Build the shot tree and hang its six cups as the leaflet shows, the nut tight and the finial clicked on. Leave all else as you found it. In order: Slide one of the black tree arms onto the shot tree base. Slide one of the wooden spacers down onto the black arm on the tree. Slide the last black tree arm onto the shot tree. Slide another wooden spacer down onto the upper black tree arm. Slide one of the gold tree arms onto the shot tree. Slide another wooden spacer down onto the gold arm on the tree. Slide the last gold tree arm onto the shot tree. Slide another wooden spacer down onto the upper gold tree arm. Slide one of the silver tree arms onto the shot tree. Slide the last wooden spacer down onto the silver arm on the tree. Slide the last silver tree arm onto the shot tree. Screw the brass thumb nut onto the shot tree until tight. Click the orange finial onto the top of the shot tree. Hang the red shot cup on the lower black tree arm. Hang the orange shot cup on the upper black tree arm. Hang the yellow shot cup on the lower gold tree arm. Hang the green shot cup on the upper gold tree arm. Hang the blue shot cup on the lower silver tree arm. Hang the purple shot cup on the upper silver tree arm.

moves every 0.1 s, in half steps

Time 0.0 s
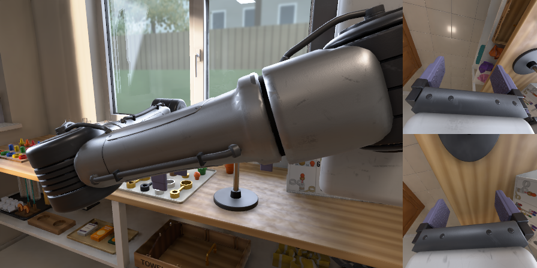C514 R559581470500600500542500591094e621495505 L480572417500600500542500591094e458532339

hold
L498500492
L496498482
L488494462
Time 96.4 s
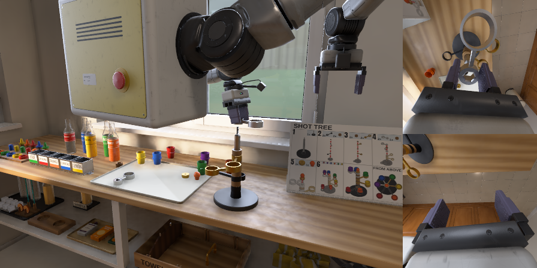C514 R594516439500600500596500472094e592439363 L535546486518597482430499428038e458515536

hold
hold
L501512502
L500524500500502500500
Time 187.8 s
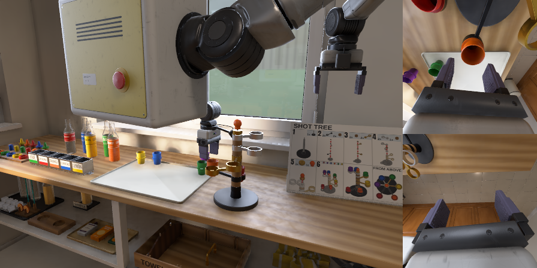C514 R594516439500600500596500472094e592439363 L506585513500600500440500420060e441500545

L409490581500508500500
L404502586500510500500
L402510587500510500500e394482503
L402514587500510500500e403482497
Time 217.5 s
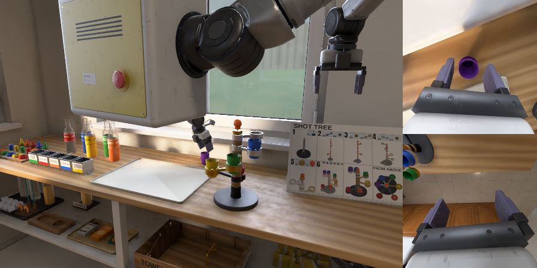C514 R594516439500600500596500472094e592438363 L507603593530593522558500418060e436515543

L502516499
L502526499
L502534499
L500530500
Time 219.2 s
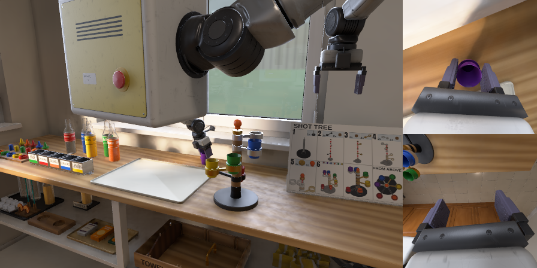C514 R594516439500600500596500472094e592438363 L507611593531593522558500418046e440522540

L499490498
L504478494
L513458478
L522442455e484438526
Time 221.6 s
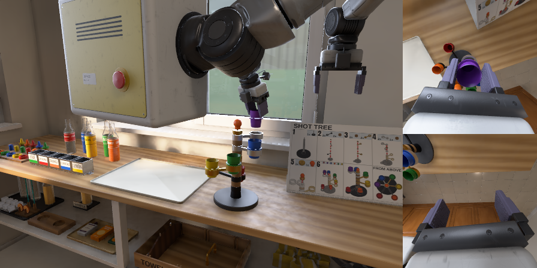C514 R594516439500600500596500472094e592438363 L553540495530593522558500418046e475472529

L501518497
hold
hold
hold
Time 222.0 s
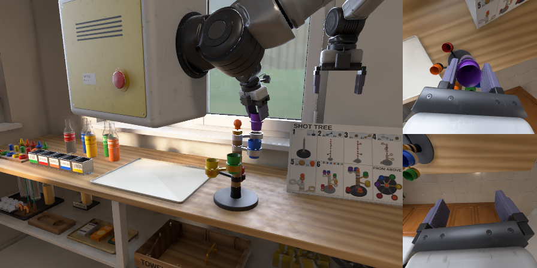C514 R594516439500600500596500472094e592438363 L553542494531593522558500418046e476473529

L500510500
L500524500
L500538500
L500542500e506524499
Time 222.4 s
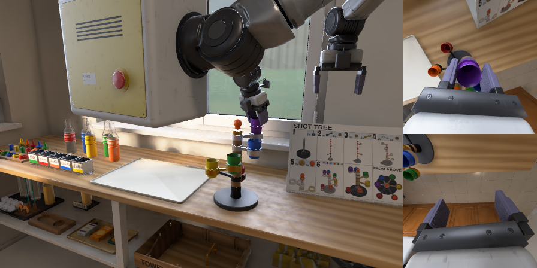C514 R594516439500600500596500472094e592438363 L553548494531593521558500418046e476476529

L499536498e507514496
L500524500500500500514e505510497
L500514500
hold
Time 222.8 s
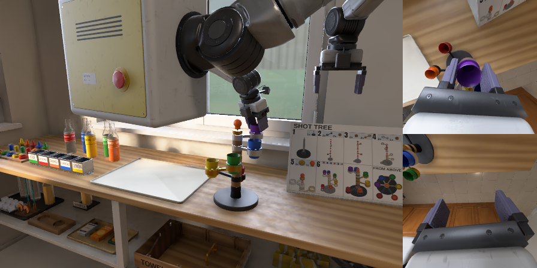C514 R594516439500600500596500472094e592438363 L553553494531593521558500418046e477479529

hold
hold
hold
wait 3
L500490500
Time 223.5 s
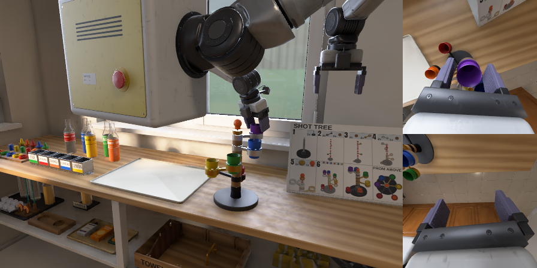C514 R594516439500600500596500472094e592438363 L553553494530593522558500418060e477479529

L499476498
L496454491498500501500
L492436479496500504500
L485420461494500510500
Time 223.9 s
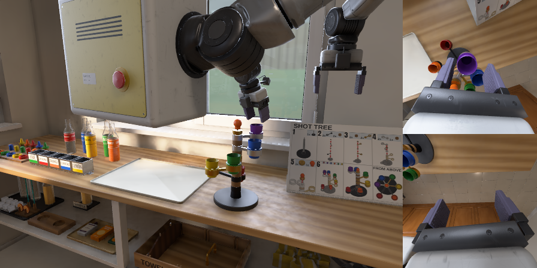C514 R594516439500600500596500472094e592438363 L552544492529593520558500418060e476474529

L475414441491500513500e504446485
L467424420488500517500e513446476
L462442405487500518500
L456466394487500518500
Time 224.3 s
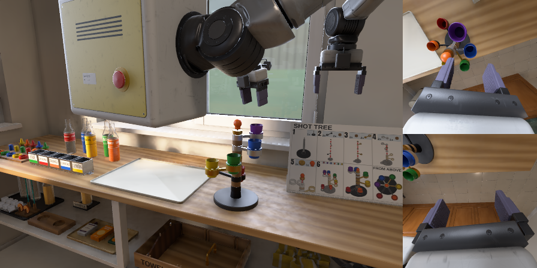C514 R594516439500600500596500472094e592438363 L544527474517598512558500418060e478464525

L454484389487500518500
L453496387488500517500e542496459
L455500391488500517500e543498456
L461500403489500514500
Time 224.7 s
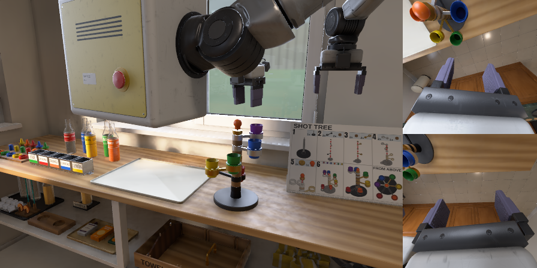C514 R594516439500600500596500472094e592438363 L534526451505600504558500418060e486463517

L468500422490500512500
L478502446493500508500
L487502469
L495500485499500503500
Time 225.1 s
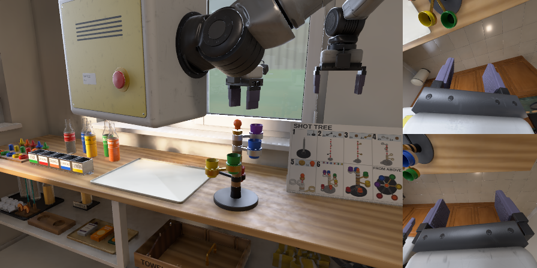C514 R594516439500600500596500472094e592438363 L530526441500600500558500418060e491464511

hold
hold
hold
hold
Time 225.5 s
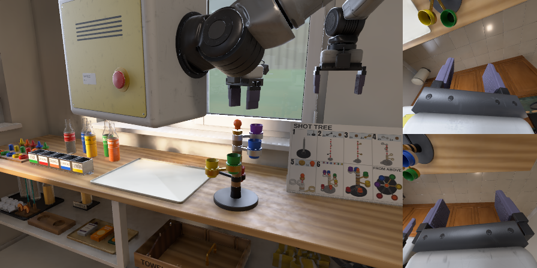C514 R594516439500600500596500472094e592438363 L530526441500600500558500418060e492464511

hold
hold
hold
hold
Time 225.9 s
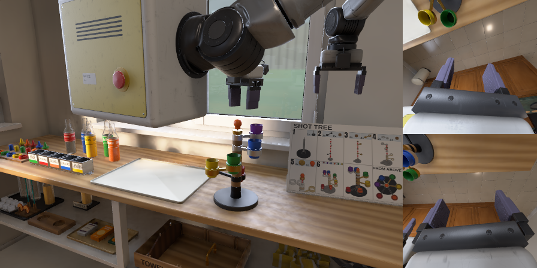C514 R594516439500600500596500472094e592438363 L530526441500600500558500418060e492464511

done
